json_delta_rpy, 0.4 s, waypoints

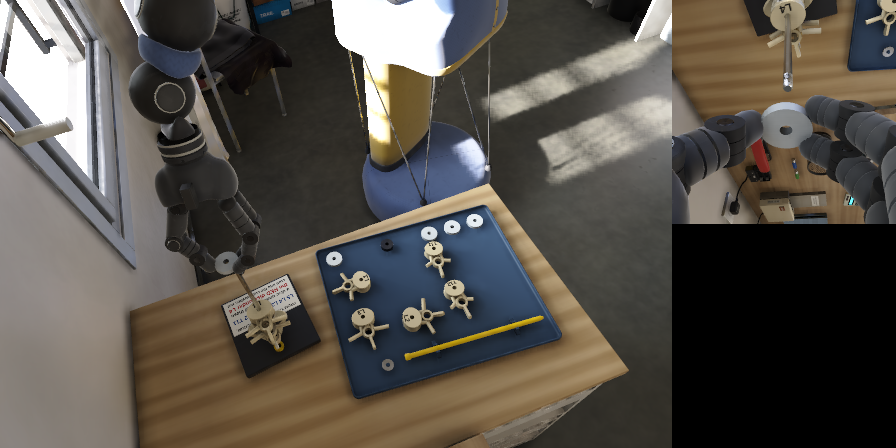R 319 -1044 355, 26 -23 -94, 67 75 1, 26, tips 0 -25 176, 15 24 178, -15 23 178. Base. Camera 742 -1154 935, -46 37 -81, 74 67 -11

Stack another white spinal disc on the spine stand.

{"arm": {"position": {"x": -9.2, "y": 8.1, "z": -11.3}, "rotation": {"roll": 1.9, "pitch": 1.7, "yaw": 0.0}, "grip": 0.07, "thumb": {"thumb_x": 0.0, "thumb_y": 13.4, "thumb_z": -4.5}, "index": {"index_x": 0.0, "index_y": -10.9, "index_z": -3.1}, "middle": {"middle_x": 0.0, "middle_y": -10.7, "middle_z": -3.7}}, "base": {"forward": -0.1, "left": 0.0, "turn_left": 0.0}}
